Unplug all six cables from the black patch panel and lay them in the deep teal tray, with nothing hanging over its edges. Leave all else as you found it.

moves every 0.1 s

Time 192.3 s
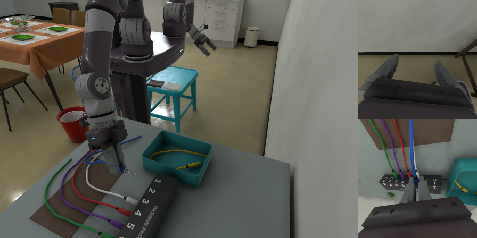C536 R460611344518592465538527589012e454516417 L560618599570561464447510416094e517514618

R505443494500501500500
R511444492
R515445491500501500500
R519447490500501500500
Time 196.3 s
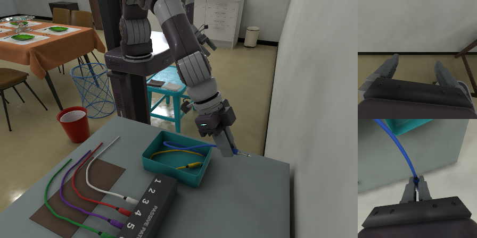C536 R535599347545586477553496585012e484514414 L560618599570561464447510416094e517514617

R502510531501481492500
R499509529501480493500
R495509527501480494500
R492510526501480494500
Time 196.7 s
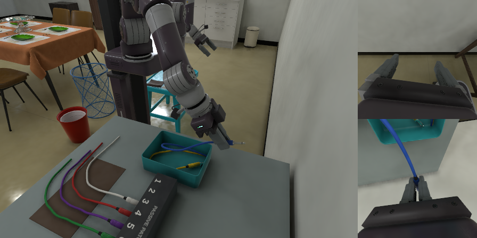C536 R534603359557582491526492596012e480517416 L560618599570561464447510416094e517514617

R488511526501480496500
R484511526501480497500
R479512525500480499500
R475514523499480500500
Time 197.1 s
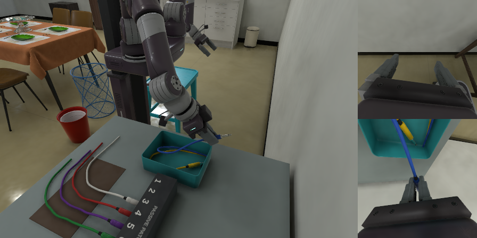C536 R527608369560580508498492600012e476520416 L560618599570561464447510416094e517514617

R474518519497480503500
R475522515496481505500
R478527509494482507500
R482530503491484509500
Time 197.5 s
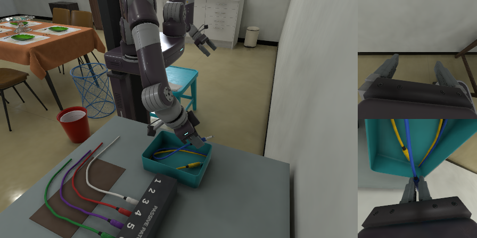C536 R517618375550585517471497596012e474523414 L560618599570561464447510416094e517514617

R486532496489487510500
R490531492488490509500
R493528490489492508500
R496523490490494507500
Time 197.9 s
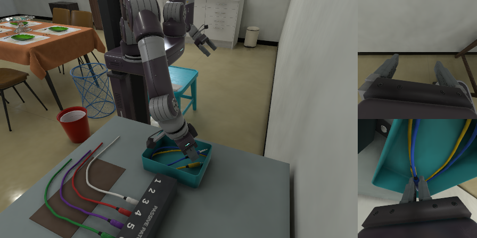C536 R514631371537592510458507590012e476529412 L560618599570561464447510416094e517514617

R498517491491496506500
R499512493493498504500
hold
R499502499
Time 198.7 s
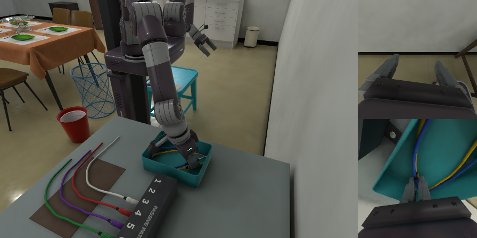C536 R513635369533594504454512588012e478532412 L560618599570561464447510416094e517514617

R500499500500500500512
hold
hold
hold
R499498500
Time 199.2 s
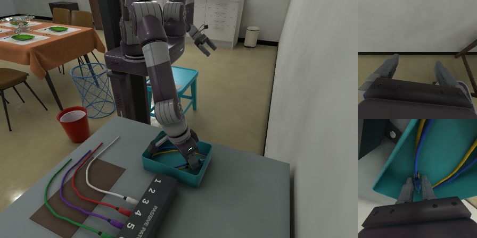C536 R513635369533594504454512588024e478532412 L560618599570561464447510416094e517514617

R496491499500501500500
R492481497499503501500
R486470494498507501500
R482463490498511502500
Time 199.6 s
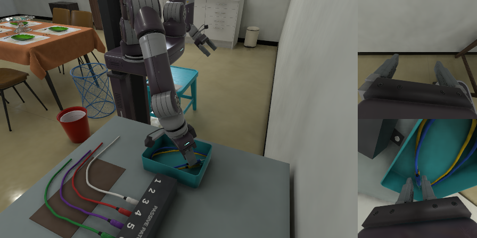C536 R510628368532595501459513590024e476526414 L560618599570561464447510416094e517514617

R480464486497514502500
R479470482497517503500
R477478480496518503500
R476484479496518504500
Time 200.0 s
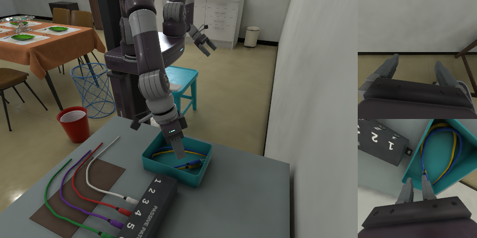C536 R501615361528595489480517597024e471516418 L560618599570561464447510416094e517514617

R474490479496518504500
R471494477496518504500
R467499477496519503500
R464503476496519503500
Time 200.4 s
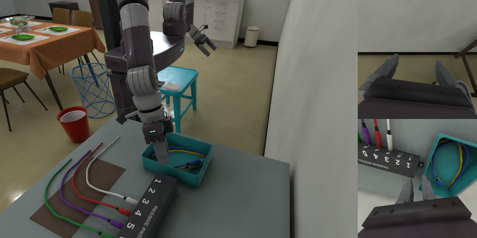C536 R489613352519596478505521598024e468514417 L560618599570561464447510416094e517514617

R463506475496518504500
R463510475496518504500
R468514477496516503500
R473516479496514503500
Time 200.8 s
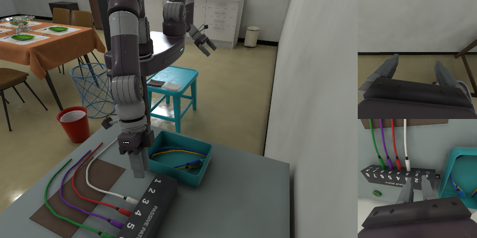C536 R474617343509595470528527592024e464518413 L560618599570561464447510416094e517514617

R480515483497511503500
R487512488498507502500
R493507493498504501500
hold
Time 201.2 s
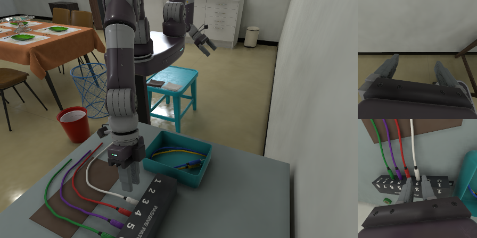C536 R468622337503594466537530588024e463523409 L560618599570561464447510416094e517514617

hold
hold
hold
hold
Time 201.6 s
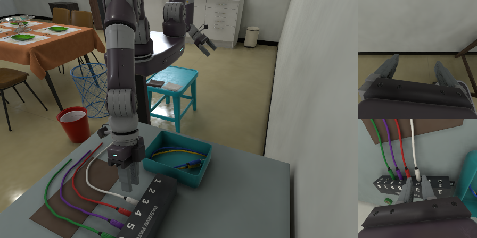C536 R468622337502594466538531587024e463523409 L560618599570561464447510416094e517514617

R500507498
R500514495
R500519493
R500519493
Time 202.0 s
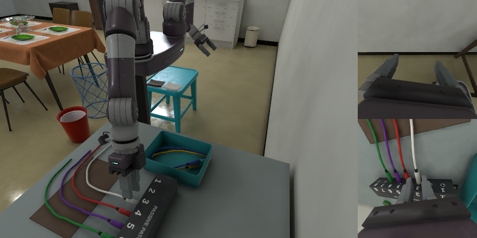C536 R468628335502594466538530588024e463527406 L560618599570561464447510416094e517514617

R500518494
R500515494
R500514495
R500512496
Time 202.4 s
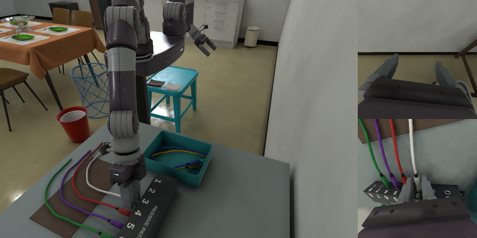C536 R468635332502594466538531587024e463534403 L560618599570561464447510416094e517514617

R500507498
hold
hold
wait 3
R501499500
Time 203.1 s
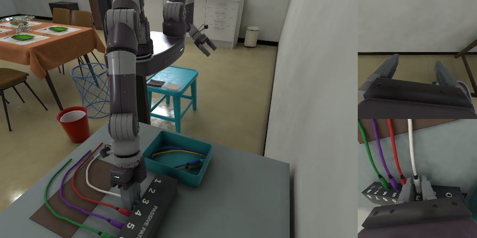C536 R468636332502594466538531587024e463535403 L560618599570561464447510416094e517514617

hold
hold
hold
R500499500500500500476
hold
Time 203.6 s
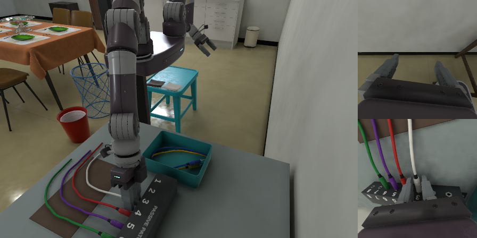C536 R469636332502594466538531587019e464535403 L560618599570561464447510416094e517514617

hold
hold
R497499501
R492499503
R487499505
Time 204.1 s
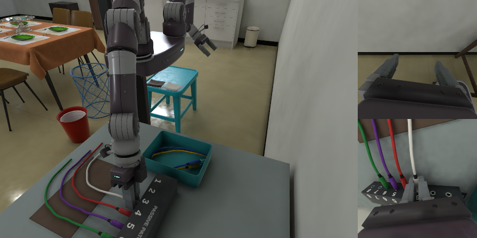C536 R468636332503594466537531587012e463535403 L560618599570562464448510416094e517514617

R481499508
R478497509
R477492510
R482481508
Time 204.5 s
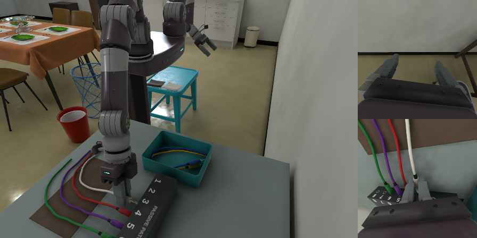C536 R460635335502594466538531587012e459532404 L560618599570561464447510416094e517514617

R487469507e493478513
R491459505500501500500e495474518
R493450504500501499500e496468519 Le500500499
R496446503499501499500
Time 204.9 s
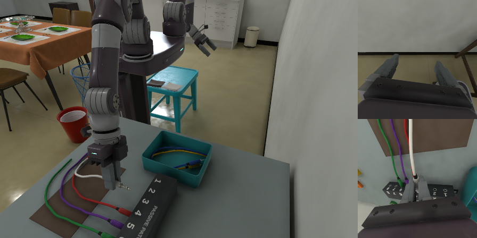C536 R456619338503593464539532587012e457521412 L560618599570561464447510416094e517514617

R500444500499502499500
R505444497499502499500
R510445495499502498500
R515446493499502498500
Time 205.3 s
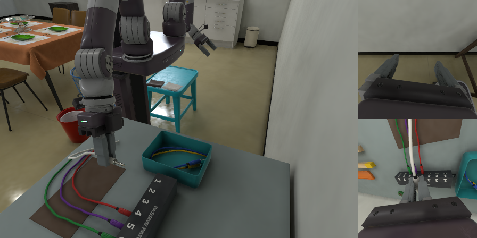C536 R458595337503592462542534584012e457508419 L560618599570561464447510416094e517514617

R518447492498503498500
R520448489498503498500
R523450488498503497500
R526452487497503497500
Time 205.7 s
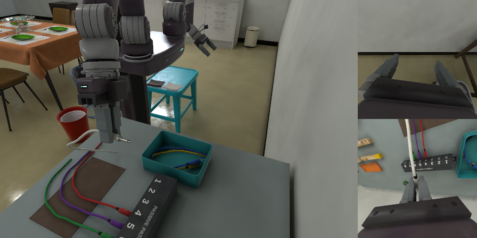C536 R466574333505591459547535581012e461500422 L560618599570561464447510416094e517514617

R529453486495504497500
R533456486494505496500
R537461485493507495500
R539469485493508494500
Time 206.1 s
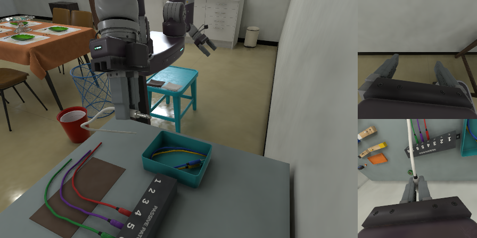C536 R479555327506587451555538574012e466496423 L560618599570561464447510416094e517514617

R539477486492508493500
R536485488492508493500
R530491490492507494500
R523495492494505496500
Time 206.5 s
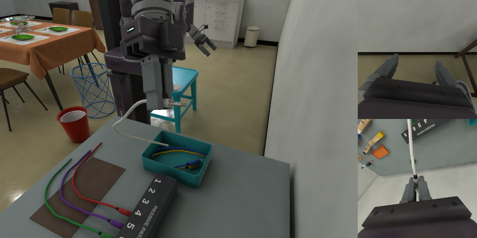C536 R494548322507581441567540563012e472497422 L560618599570561464447510416094e517514617

R517498494495504497500
R511499497497503497500
hold
hold
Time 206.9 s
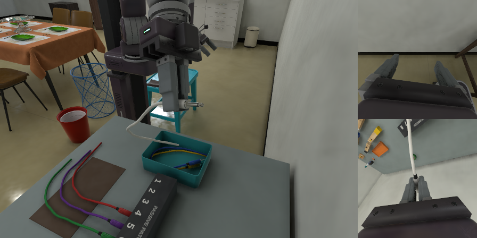C536 R500548321507577437571541558012e474498422 L560618599570561464447510416094e517514617

R499500500
hold
hold
R506507500502502500500
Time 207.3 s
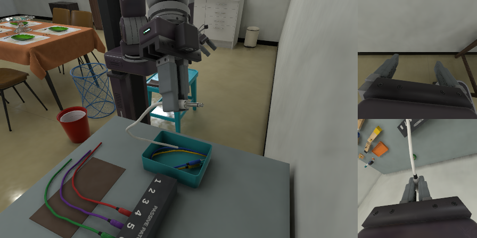C536 R500548320507577437571540558012e474498422 L560618599570561464447510416094e517514617

R513517500505505499500
R522529501508509497500
R529537503509510495500
R532542507510509494500
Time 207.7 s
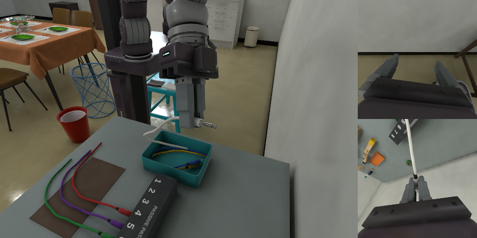C536 R508559321504583445578532553012e480504416 L560618599570561464447510416094e517514617

R532544513511507493500
R530544520510503492500
R528543527509499491500
R525540534509494492500
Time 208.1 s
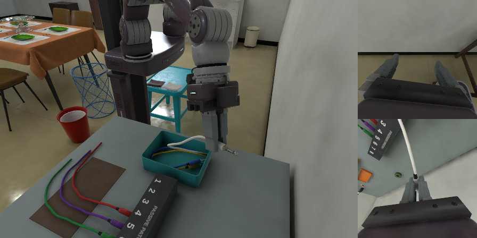C536 R521578328510590457584516552012e485511413 L560618599570561464447510416094e517514617

R521536540508490493500
R516532542507486493500
R512528541506483494500
R508524537504481495500
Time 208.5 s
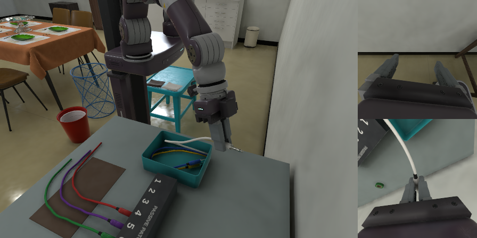C536 R529592345525592469573503568012e485511418 L560618599570561464447510416094e517514617

R505520532503481495500
R502517526503481496500
R499515523503480497500
R498513520502480497500
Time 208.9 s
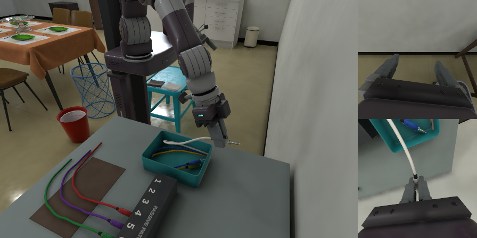C536 R531600357536591482552497586012e483512420 L560618599570561464447510416094e517514617

R497512519502480498500
R495512518502480498500
R492512516502481499500
R490512515502481499500
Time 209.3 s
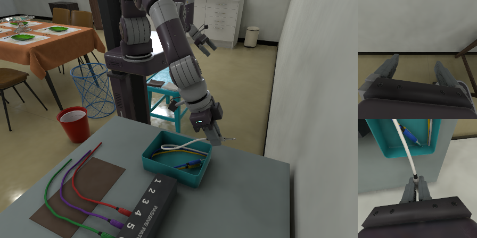C536 R529605364542590495525494597012e480515419 L560618599570561464447510416094e517514617

R488512514501480500500
R485511512501481501500
R483511511501481502500
R483513509500481502500e499502489 Le500500499
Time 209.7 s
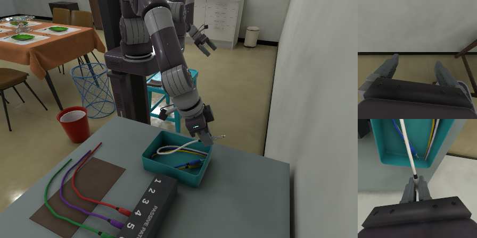C536 R523610370541591508497493600012e479519417 L560618599570561464447510416094e517514617

R483515507500481503500e501500486 Le500500498
R484516505499481504500
R485518503497481504500e503505488 Le500500498
R487521500496482505500
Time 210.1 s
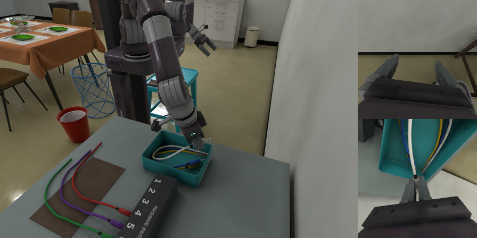C536 R517618372533593517469494595012e479520411 L560618599570561464447510416094e517514617

R489524497495483505500
R493525494493484505500
R496525491492485505500
R498523490492488505500
